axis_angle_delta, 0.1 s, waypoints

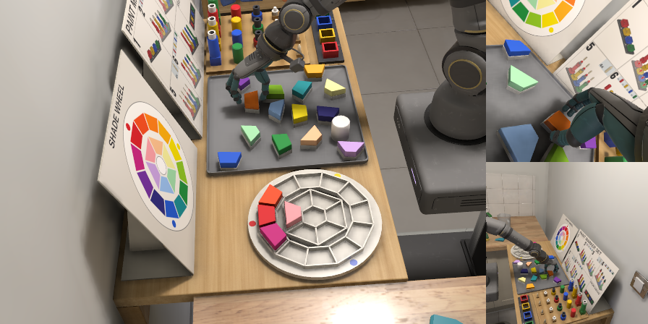R 499 -62 36, 0 0 -100, 100 2 0, 39, tips 13 14 105, 18 66 106, 3 66 105. Base. Camera 468 880 865, 5 -67 -74, -100 2 -8

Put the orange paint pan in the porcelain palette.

position: -0.1 0.1 -0.9; rotation: -0.41 0.01 -0.91 0.9; gripper: 3.9; thumb: 0.0 0.0 0.0; index: 0.0 0.0 0.0; middle: 0.0 0.0 0.0
base: 0.1 0.0 0.0
